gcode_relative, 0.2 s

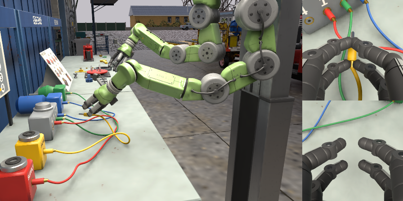R 495 -478 200, 62 16 -77, 25 -97 0, 16, tips 18 -16 147, 18 16 147, -18 16 147, -18 -16 147. L 630 -48 98, 62 -42 -66, -58 -81 -3, 0, tips 18 3 146, 18 -6 147, -18 -10 146, -18 8 147. Base. Camera 598 979 427, -21 -94 -28, -98 22 -1

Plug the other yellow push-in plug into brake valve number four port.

T1 G91 G1 X0.0 Y0.0 Z0.0 A0.0 B0.0 C0.0 S16.2
T2 G91 G1 X5.2 Y7.8 Z0.4 A-0.7 B-0.7 C10.0 S0.1
T2 M100 (thumb) 0.0 -2.1 -2.0
T2 M100 (index) 0.0 1.6 -2.0
T2 M100 (middle) 0.0 2.0 -2.0
T2 M100 (ring) 0.0 -2.0 -2.0
